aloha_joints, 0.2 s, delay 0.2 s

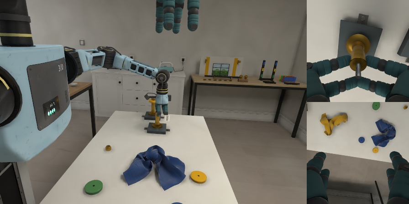R joints 156 22 -119 77 147 -106 -42, 396 -112 502, 0 0 -100, 0 100 0, 112, tips 19 -66 131, 19 66 131, -19 66 131, -19 -66 131. L joints 101 75 -117 92 -88 74 106, 456 444 78, 0 0 -100, -1 100 0, 16, tips 19 16 108, 19 -16 109, -19 -6 103, -19 5 103. Torso joints 691. Base. Camera 331 -474 475, 8 94 -32, 100 -8 3
[1.758, 1.312, -2.036, 1.603, -1.532, 1.284, 1.853, 0.14, 0.019, 0.016, 0.108, 0.019, -0.016, 0.109, -0.019, -0.006, 0.103, -0.019, 0.005, 0.103, 2.722, 0.377, -2.078, 1.345, 2.569, -1.859, -0.737, 1.00, 0.019, -0.066, 0.131, 0.019, 0.066, 0.131, -0.019, 0.066, 0.131, -0.019, -0.066, 0.131, 0.691, 0.000, 0.000, 0.000]

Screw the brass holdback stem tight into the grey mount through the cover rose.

[1.803, 1.335, -2.076, 1.694, -1.550, 1.286, 0.754, 0.01, 0.019, 0.006, 0.102, 0.019, 0.000, 0.097, -0.019, -0.003, 0.101, -0.019, 0.002, 0.101, 2.722, 0.375, -2.077, 1.341, 2.569, -1.861, -0.738, 1.00, 0.019, -0.066, 0.131, 0.019, 0.066, 0.131, -0.019, 0.066, 0.131, -0.019, -0.066, 0.131, 0.690, 0.000, 0.000, 0.000]
